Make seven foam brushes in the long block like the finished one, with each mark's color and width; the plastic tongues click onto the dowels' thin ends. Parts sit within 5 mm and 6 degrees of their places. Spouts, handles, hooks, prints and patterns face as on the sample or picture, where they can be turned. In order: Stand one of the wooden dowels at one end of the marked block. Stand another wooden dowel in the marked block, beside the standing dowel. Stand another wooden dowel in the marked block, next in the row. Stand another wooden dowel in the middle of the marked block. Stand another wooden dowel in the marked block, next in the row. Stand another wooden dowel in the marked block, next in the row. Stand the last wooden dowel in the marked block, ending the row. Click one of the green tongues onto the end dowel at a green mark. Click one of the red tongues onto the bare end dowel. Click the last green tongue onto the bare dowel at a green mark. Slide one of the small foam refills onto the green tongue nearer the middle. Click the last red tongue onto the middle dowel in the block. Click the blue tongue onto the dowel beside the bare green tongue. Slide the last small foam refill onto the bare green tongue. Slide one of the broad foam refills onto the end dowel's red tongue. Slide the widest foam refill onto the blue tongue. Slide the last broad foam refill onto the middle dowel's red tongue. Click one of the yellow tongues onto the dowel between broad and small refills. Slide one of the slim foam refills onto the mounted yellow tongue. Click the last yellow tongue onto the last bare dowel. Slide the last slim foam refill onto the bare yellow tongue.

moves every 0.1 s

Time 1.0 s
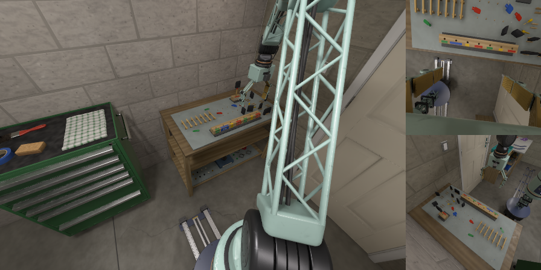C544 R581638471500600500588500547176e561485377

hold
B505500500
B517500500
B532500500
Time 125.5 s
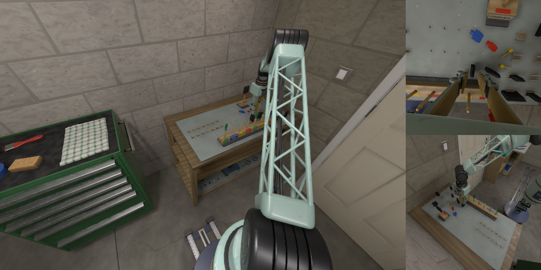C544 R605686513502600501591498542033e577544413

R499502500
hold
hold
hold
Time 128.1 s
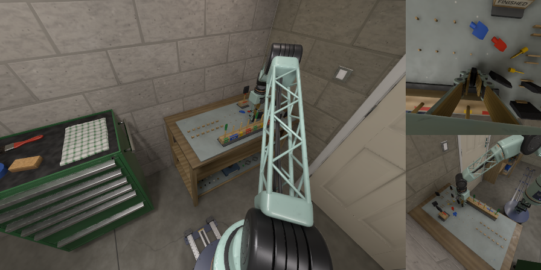C544 R605702513500600501591500542016e579555417

R500490500500502500500
R500485499500505500500
R499477497500511500500
R499471495499516500500
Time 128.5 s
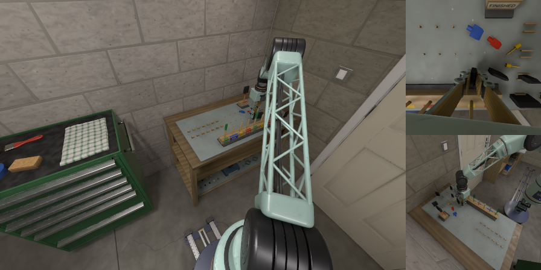C544 R605695513500600501595499531016e578550415

R498466492499518501500
R498466490499519501500
R498465489499519501500
R499466490499519500500
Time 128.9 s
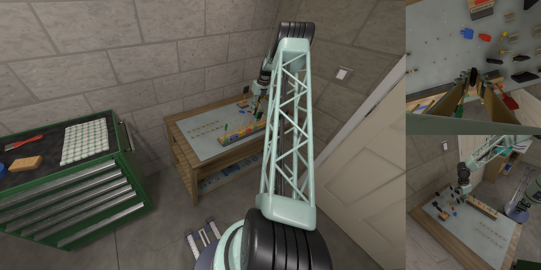C544 R604680508500600502600500503016e577537410

R499466490498519500500
R498466490498519500500
R498465490499519501500
R498465490499519501500
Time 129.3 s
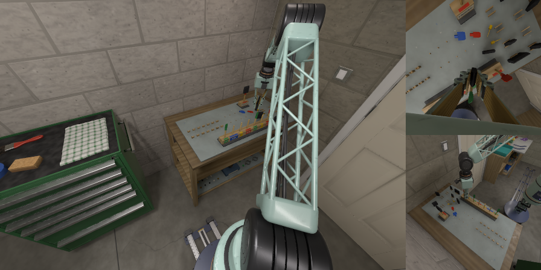C544 R604665504500600501597500475016e576525405

R498467489499519501500
R498470488499519500500
R498475483499519500500
R497480479499519500500
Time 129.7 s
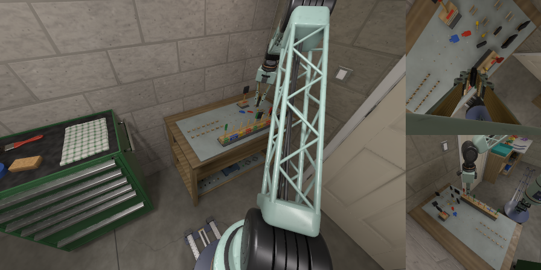C544 R603654498500600502586501448016e574513398

R496486475498519501500
R495490472498519501500
R495498471499519501500
R495503474499519500500
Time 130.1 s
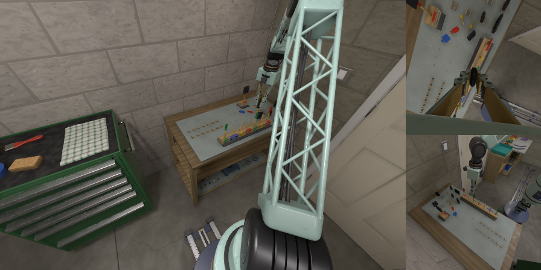C544 R600651486500600502567501426016e573503391

R497510483499519500500
R498514492498517500500
R500514498498512501500
R500510500499508500500
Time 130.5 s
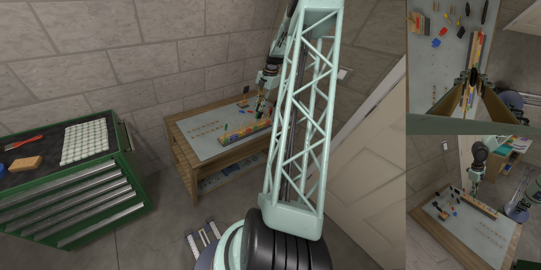C544 R600655483500600500551500414016e573502390

hold
R500500500501501500500
hold
R500500500
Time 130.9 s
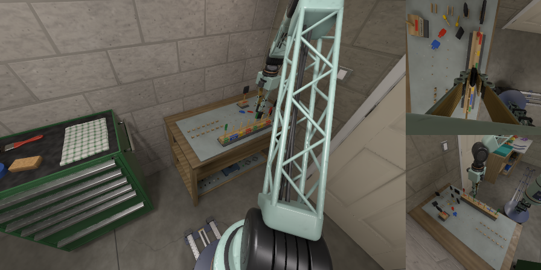C544 R600656483500600501547501412016e573503391

hold
hold
hold
R500502500
R500505500
